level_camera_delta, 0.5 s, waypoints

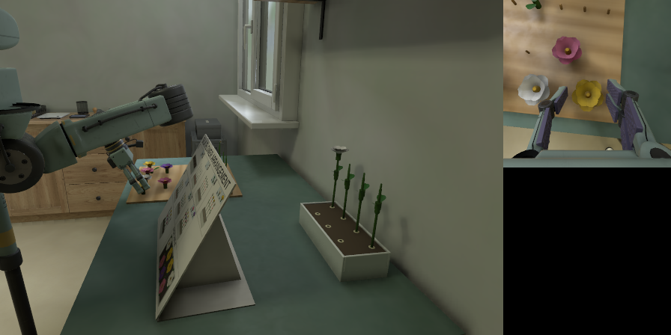R -381 416 1080, 45 88 14, 30 0 -95, 66. Base. Camera 465, 1 31 95, 100 -2 0

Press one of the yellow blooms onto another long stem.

R500511500500500500500 B500500500
